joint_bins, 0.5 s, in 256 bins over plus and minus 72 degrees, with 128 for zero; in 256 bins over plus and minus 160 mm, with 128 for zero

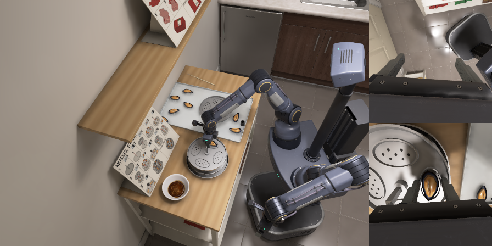R joints -25 37 -24 89 -7 58 39, 512 -170 102, 1 0 -100, -50 -87 0, 48. L joints -6 2 -21 106 -16 65 -54, 377 344 181, 6 -6 -100, -70 -71 0, 110. Torso joints 512. Base. Camera 664 682 1503, -2 -59 -81, -98 16 -10

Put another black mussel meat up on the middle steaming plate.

126 114 126 137 123 132 124 110 128 128 128 128 128 128 128 255 128 128 128 128
